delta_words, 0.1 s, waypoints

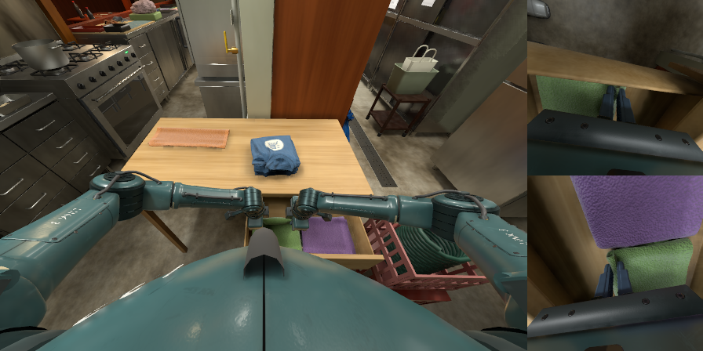R 115 632 320, -7 98 21, -2 21 -98, 9. L -20 631 323, 7 97 22, -1 -22 98, 7. Base. Head 0 49. Camera 1347, 0 75 66, 100 0 0

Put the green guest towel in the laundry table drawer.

R down 1 tipaway 0 close 3 L right 0 tipaway 0 close 1 B500500500 E504499
